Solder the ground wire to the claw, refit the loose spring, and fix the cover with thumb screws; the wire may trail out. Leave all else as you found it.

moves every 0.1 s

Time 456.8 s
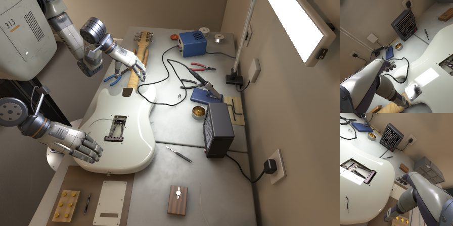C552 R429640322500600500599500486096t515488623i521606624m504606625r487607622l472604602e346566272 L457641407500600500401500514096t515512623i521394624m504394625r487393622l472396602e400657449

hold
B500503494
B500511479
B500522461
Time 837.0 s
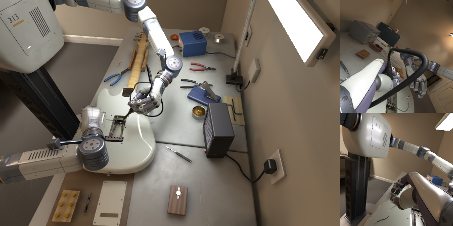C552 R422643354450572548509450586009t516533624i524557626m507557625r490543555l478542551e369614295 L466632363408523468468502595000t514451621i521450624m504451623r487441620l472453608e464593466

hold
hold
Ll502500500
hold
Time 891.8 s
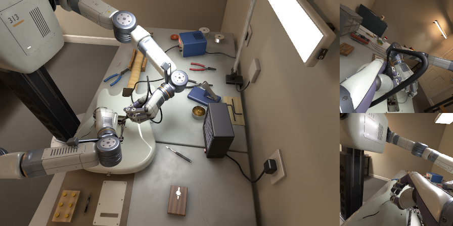C552 R429653360450572547509450586008t516533624i525557626m507557625r490543555l478542551e377620301 L462637360403524495496502600000t514451621i521450624m504451623r487441620l472453608e455603441

hold
hold
hold
hold
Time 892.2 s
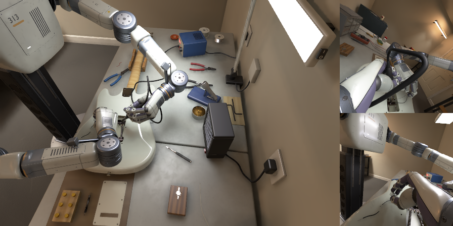C552 R429653360450572547509450586008t516533624i525557626m507557625r490543555l478542551e377620301 L462637360403524495496502600000t514451621i521450624m504451623r487441620l472453608e455603441

hold
hold
hold
hold
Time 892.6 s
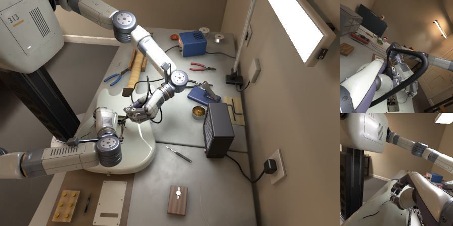C552 R429653360450572547509450586008t516533624i525557626m507557625r490543555l478542551e377620301 L462637360403524495496502600000t514451621i521450624m504451623r487441620l472453608e455603441

hold
hold
hold
hold
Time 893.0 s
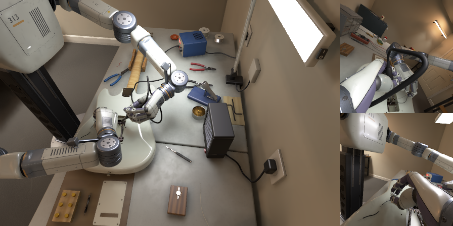C552 R429653360450572547509450586008t516533624i525557626m507557625r490543555l478542551e377620301 L462637360403524495496502600000t514451621i521450624m504451623r487441620l472453608e455603441

hold
hold
hold
Rt500511497m499496499
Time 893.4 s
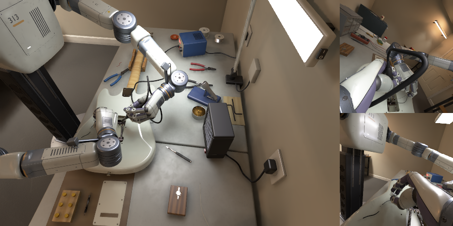C552 R429653360450572547509450586008t516533624i525557626m507557625r490543555l478542551e377620301 L462637360403524495496502600000t514451621i521450624m504451623r487441620l472453608e455603441

hold
hold
hold
hold
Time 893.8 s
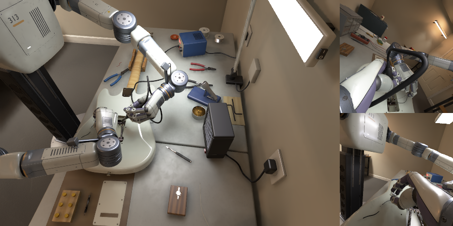C552 R429653360450572547509450586009t516533624i525557626m506557626r490543555l478542551e377620301 L462637360403524495496502600000t514451621i521450624m504451623r487441620l472453608e455603441

hold
hold
hold
hold
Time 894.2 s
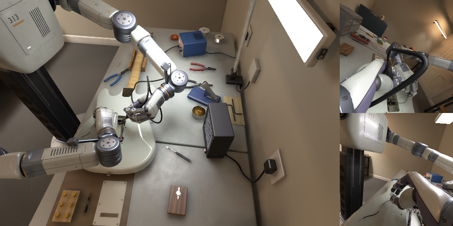C552 R429653360450572547509450586009t516533624i525557626m506557626r490543555l478542551e377620301 L462637360403524495496502600000t514451621i521450624m504451623r487441620l472453608e455603441

hold
hold
hold
hold
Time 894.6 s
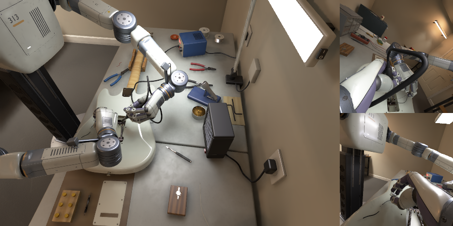C552 R429653360450572547509450586009t516533624i525557626m506557626r490543555l478542551e377620301 L462637360403524495496502600000t514451621i521450624m504451623r487441620l472453608e455603441

hold
hold
hold
hold
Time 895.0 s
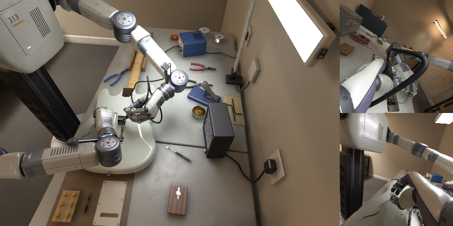C552 R429653360450572547509450586009t516533624i525557626m506557626r490543555l478542551e377620301 L462637360403524495496502600000t514451621i521450624m504451623r487441620l472453608e455603441

hold
hold
hold
hold
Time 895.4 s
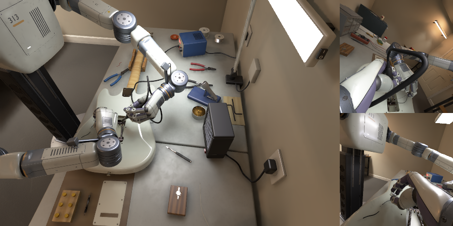C552 R429653360450572547509450586009t516533624i525557626m506557626r490543555l478542551e377620301 L462637360403524495496502600000t514451621i521450624m504451623r487441620l472453608e455603441

hold
hold
hold
R500499500
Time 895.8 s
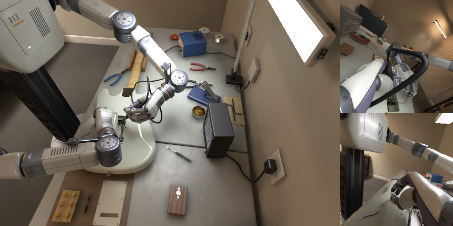C552 R429653360450572547509450586009t516533624i525557626m506557626r490543555l478542551e377620301 L462637360403524495496502600000t514451621i521450624m504451623r487441620l472453608e455603441

R499498499
R499497498
R499497498
R498496499
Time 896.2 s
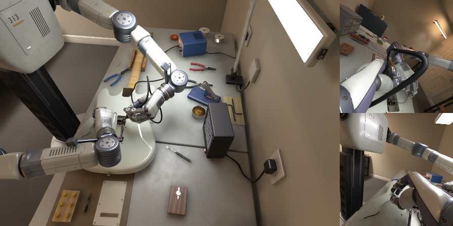C552 R429652360450572547509450586009t516533624i525557626m506557626r490543555l478542551e377619300 L462637360403524495496502600000t514451621i521450624m504451623r487441620l472453608e455603441

R497495499
R496493499
R494491498
R492490496
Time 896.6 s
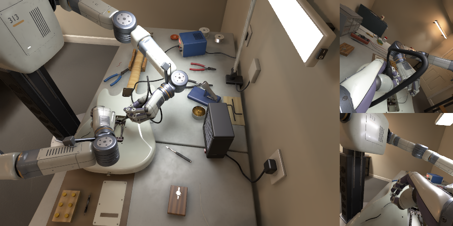C552 R428649360450572547509450586009t515533624i525557626m506557626r490543555l478542551e375618299 L462637360403524495496502600000t514451621i521450624m504451623r487441620l472453608e455603441

R491489494e492491492
R491489492
R491489490
R491491491
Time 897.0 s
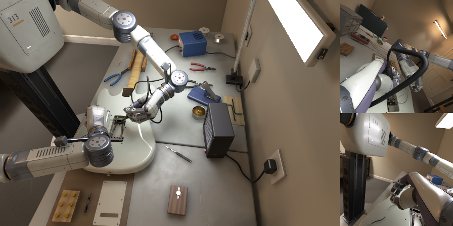C552 R424645357450572547509450586009t515533624i525557626m506557626r490543555l478542551e372615296 L462637360403524495496502600000t514451621i521450624m504451623r487441620l472453608e455603441

R492492491
hold
R498498497
hold
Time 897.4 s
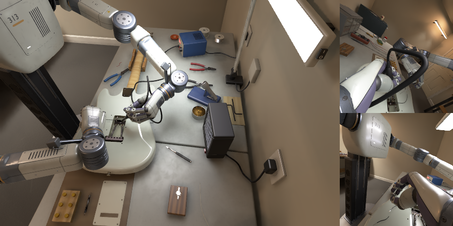C552 R422643355450572548509450586009t515533624i525556626m506557626r490543555l478542551e369614295 L462637360403524495496502600000t514451621i521450624m504451623r487441620l472453608e455603441

hold
hold
hold
hold
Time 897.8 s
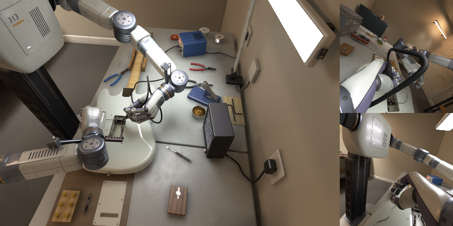C552 R422643355450572547509450586009t515533624i525556626m506557626r490543555l478542551e369614295 L462637360403524495496502600000t514451621i521450624m504451623r487441620l472453608e455603441

hold
L500500499
hold
L501500499
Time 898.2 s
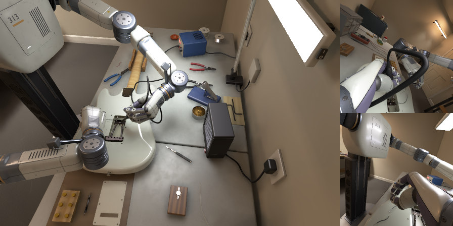C552 R422643355450572547509450586009t515533624i525556626m506557626r490543555l478542551e369614295 L462637360403524495496502600000t514451621i521450624m504451623r487441620l472453608e454603441

L501500500
hold
hold
hold
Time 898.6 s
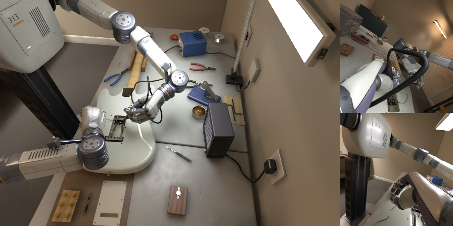C552 R422643355450572547509450586009t515533624i525556626m506557626r490543555l478542551e369614295 L462638360403524495496502600000t514451621i521450624m504451623r487441620l472453608e454603440

L501500500
hold
hold
hold
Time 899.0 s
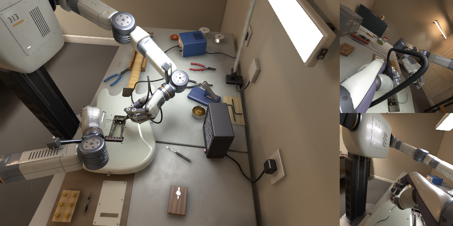C552 R422643355450572548509450586009t515533624i525556626m506557626r490543555l478542551e369614295 L462638360403524495496502600000t514451621i521450624m504451623r487441620l472453608e454604440

hold
hold
hold
hold
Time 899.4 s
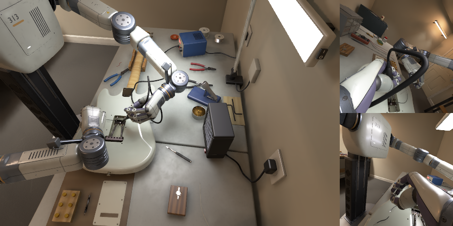C552 R422643355450572547509450586009t515533624i525556626m506557626r490543555l478542551e369614295 L462638360403524495496502600000t514451621i521450624m504451623r487441620l472453608e454604440

hold
R501501502498505497500
R501501504497510494500t502512496i498493497m500495497
R501502506496515491500
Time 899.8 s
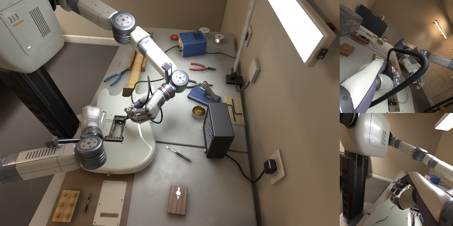C552 R423644355455575549512451586008t515533624i524556626m506557626r490543555l478542551e367613294 L462638360403524495496502600000t514451621i521450624m504451623r487441620l472453608e454604440

R501502506496516489500
R501502507495518488500
R501503507495518489500
R501503508495518489500
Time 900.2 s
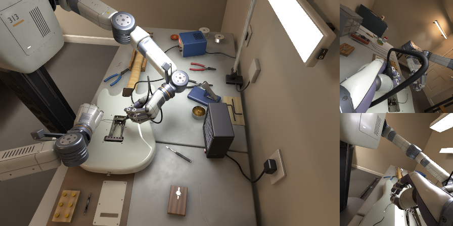C552 R424645358477583551524454585008t516533624i524556625m506557625r490543555l478542551e356610290 L462638360403524495496502600000t514451621i521450624m504451623r487441620l472453608e454604440

R501504508495518489500
R501503508495518489500
R501503508496518489500e474484494
R501503509496517489500
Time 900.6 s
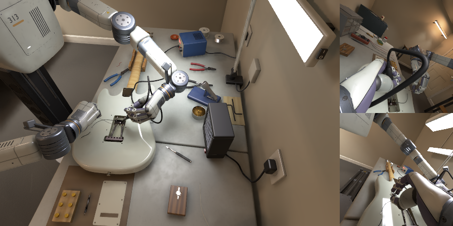C552 R425646361500588548537455581008t516533624i524556625m506557625r490543555l478542551e345606288 L462638360403524495496502600000t514451621i521450624m504451623r487441620l472453608e454604440

R502503509495517489500
R502504509495518489500
R502505508495518489500
R505508510495517489500
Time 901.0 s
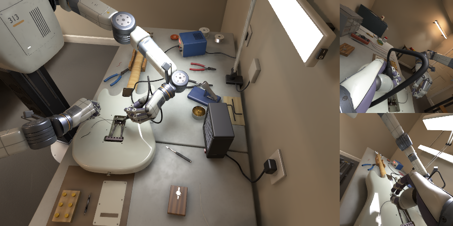C552 R427648364522589540549455575008t516533624i524556625m506557625r490543555l478542551e337600287 L462637360403524495496502600000t514451621i521450624m504451623r487441620l472453608e454604440

R510511511495516490500
R512512511496513491500
R512511510498510493500
R510511510498508494500
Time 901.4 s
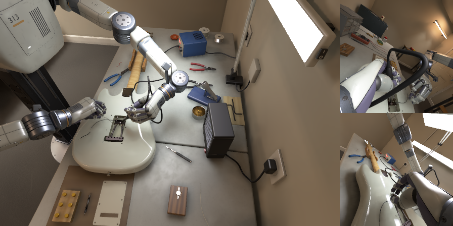C552 R432652367538588530556453568008t516533624i524556625m506557625r490543555l478542551e338601287 L462638360403524495496502600000t514451621i521450624m504451623r487441620l472453608e454604440

R510512509499507495500
R508513505
R506513501499503498500
hold
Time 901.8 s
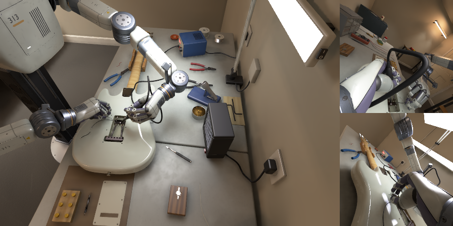C552 R435656370544586526558451565008t516533624i524556625m506557625r490543555l478542551e339610290 L462637360403524495496502600000t514451621i521450624m504451623r487441620l472453608e454604440

hold
R500500499
hold
hold
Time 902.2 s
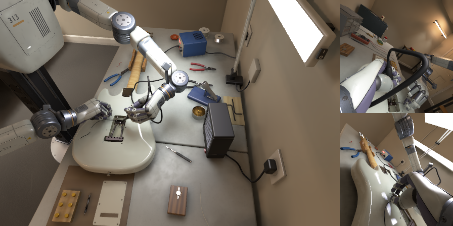C552 R435657370545586525558451565008t516533624i524556625m506557625r490543555l478542551e338611290 L462637360403524495496502600000t514451621i521450624m504451623r487441620l472453608e454604440

R500501499
R500502499
hold
hold
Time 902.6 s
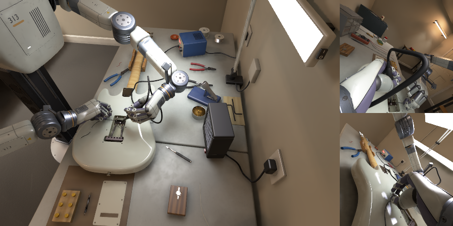C552 R435658369545586525558451565008t516533624i524556625m506557625r490543555l478542551e338611290 L462638360403524495496502600000t514451621i521450624m504451623r487441620l472453608e454604440

hold
R500501500
hold
R500502500
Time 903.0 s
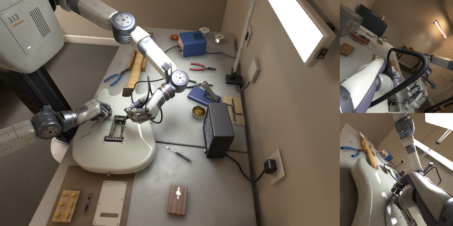C552 R435658369545586525558451565008t516533624i524556625m506557625r490543555l478542551e338611290 L462638360403524495496502600000t514451621i521450624m504451623r487441620l472453608e454604440

R500502500
R500502500
R500500500
hold
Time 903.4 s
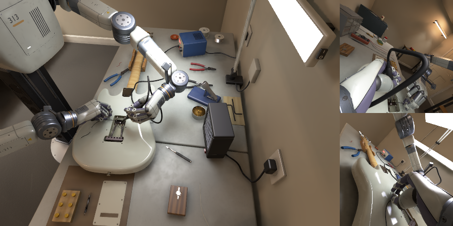C552 R435658369545586525558451565008t515534624i524557626m506557625r490543555l478542551e339611290 L462637360403524495496502600000t514451621i521450624m504451623r487441620l472453608e454604440

hold
hold
hold
hold
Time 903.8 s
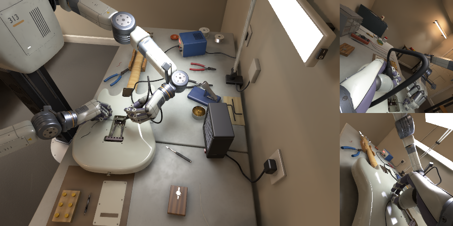C552 R435658369545586525558451565008t516533624i524557626m506557625r490543555l478542551e339611290 L462638360403524495496502600000t514451621i521450624m504451623r487441620l472453608e454604440

hold
hold
Rt502511497i499494498
hold
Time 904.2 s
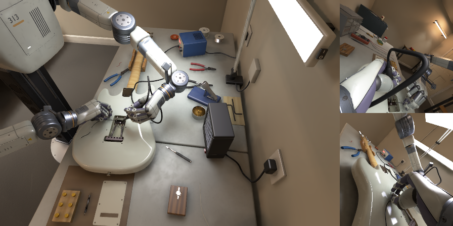C552 R435658369545586525558451565008t516533624i524557626m506557625r490543555l478542551e339611290 L462638360403524495496502600000t514451621i521450624m504451623r487441620l472453608e454604440

hold
hold
hold
L499500499
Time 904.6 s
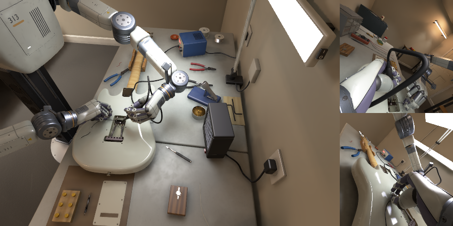C552 R435658369545586525558451565008t516533624i524557626m506557625r490543555l478542551e339611290 L462638360403524495496502600000t514451621i521450624m504451623r487441620l472453608e454604440

hold
R501500500 L499500499
hold
R501501499
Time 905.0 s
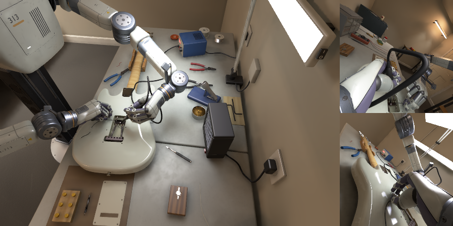C552 R435658369545586525558451565008t516533624i525557626m506557625r490543555l478542551e339611290 L462638359403524495496502600000t514451621i521450624m504451623r487441620l472453608e454604440

R501501499
hold
R501500500
R501500500
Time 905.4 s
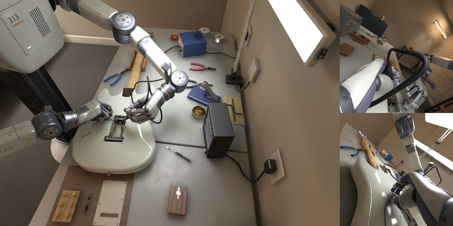C552 R435658369545586525558451565008t516533624i525557626m506557625r490543555l478542551e339611290 L462637359403524495496502600000t514451621i521450624m504451623r487441620l472453608e454604440

hold
R501501500
hold
hold
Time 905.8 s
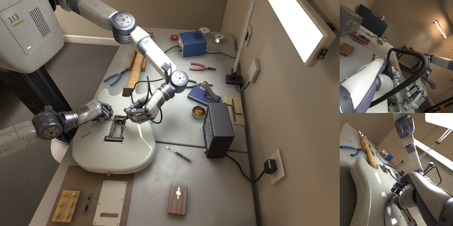C552 R436658369545586525558451565008t516533624i525557626m506557625r490543555l478542551e339611290 L462637359403524495496502600000t514451621i521450624m504451623r487441620l472453608e454604440

hold
hold
hold
hold
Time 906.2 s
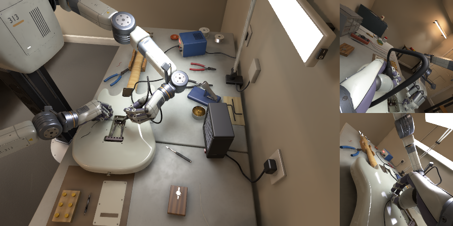C552 R436658369545586525558451565008t516533624i525557626m506557625r490543555l478542551e339611290 L462638359403524495496502600000t514451621i521450624m504451623r487441620l472453608e454604440

hold
hold
R501499501497500504500
R502497502494501507500
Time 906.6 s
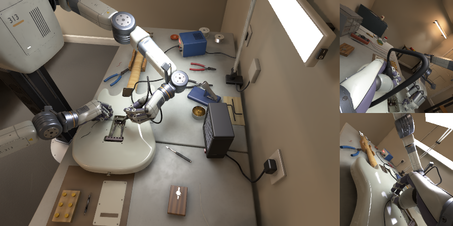C552 R436658369543587525559452565008t516534624i525557626m506557625r490543555l478542551e340611290 L462637359403524495496502600000t514451621i521450624m504451623r487441620l472453608e454604440

R503497504490502510500
R503498504488502511500
R503499503488502512500
R503500502489502512500
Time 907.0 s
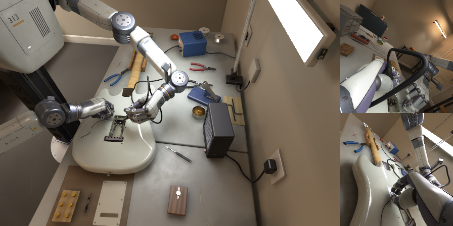C552 R436658370531594511566470569008t516533624i525557626m506557625r490543555l478542551e346615292 L462637359403524495496502600000t514451621i521450624m504451623r487441620l472453608e454604440

R502502502492502508500
hold
R499502501499500501500
hold
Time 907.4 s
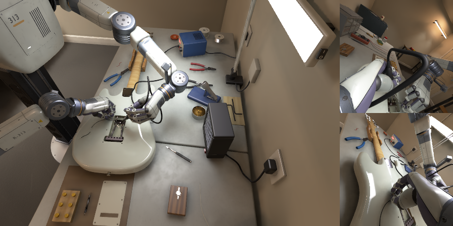C552 R437659370524597504569480570008t516533624i525557626m506557625r490543555l478542551e350618293 L462638359403524495496502600000t514451621i521450624m504451623r487441620l472453608e454604440

hold
hold
Rt500511497
hold
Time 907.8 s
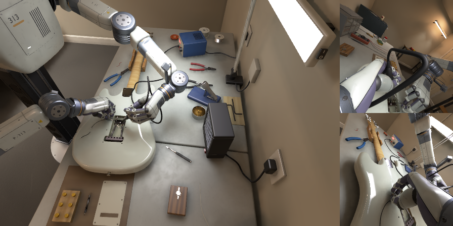C552 R436659370524597504569480570009t516533624i525557626m506557625r490543555l478542551e350618293 L462638359403524495496502600000t514451621i521450624m504451623r487441620l472453608e454604440

hold
R500500499
hold
hold
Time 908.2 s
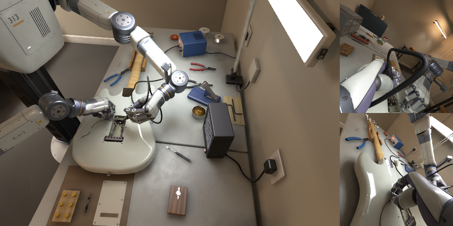C552 R436659370524597504569480570009t515533624i525557626m506557625r490543555l478542551e350617293 L462638359403524495496502600000t514451621i521450624m504451623r487441620l472453608e454604440

hold
hold
hold
R500501500
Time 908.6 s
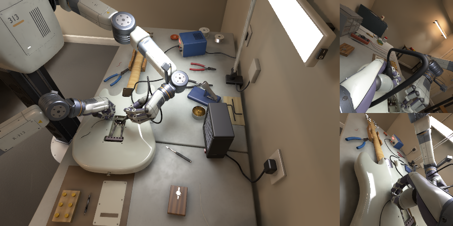C552 R436659370524597504569480570009t515533624i525557626m506557625r490543555l478542551e350617293 L462638359403524495496502600000t514451621i521450624m504451623r487441620l472453608e454604440

hold
R500502500
hold
R500502500
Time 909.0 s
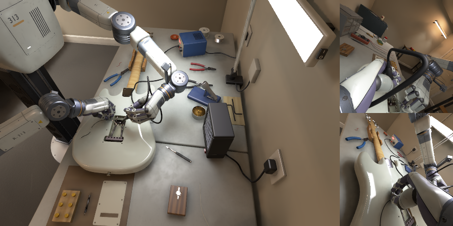C552 R436659370524597504569480570008t515533624i525557626m506557625r490543555l478542551e350617293 L462637359403524495496502600000t514451621i521450624m504451623r487441620l472453608e454604440

R500500500
hold
hold
hold
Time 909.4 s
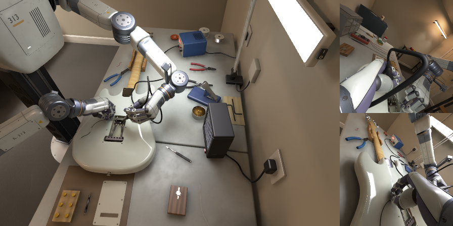C552 R436659370524597504569480570008t515533624i525557626m506557625r490543555l478542551e350617293 L462638359403524495496502600000t514451621i521450624m504451623r487441620l472453608e454604440

hold
hold
hold
hold
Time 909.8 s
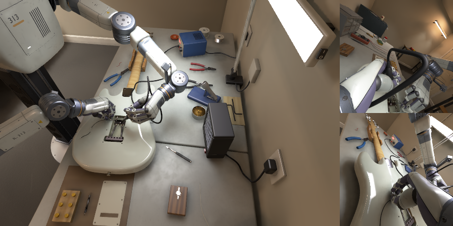C552 R436659370524597504569480570008t515533624i525557626m506557625r490543555l478542551e350617293 L462638359403524495496502600000t514451621i521450624m504451623r487441620l472453608e454604440

hold
hold
hold
hold
